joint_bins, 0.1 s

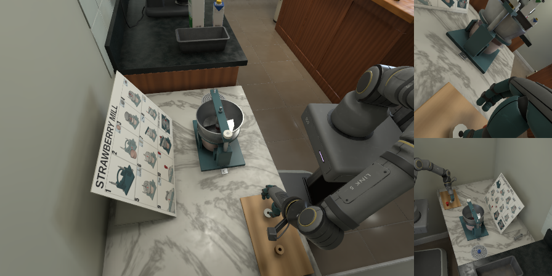R joints -73 53 -28 89 -5 68 135, 362 257 66, 0 -1 -100, 15 -99 1, 38, tips 13 14 104, 20 65 105, 6 65 105. Torso joints 576. Base. Camera 566 455 666, -2 -60 -80, -100 0 3

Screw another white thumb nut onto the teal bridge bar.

128 129 128 127 128 128 129 121 128 128 128 128 128 128 128 128 128 128 128 128 128
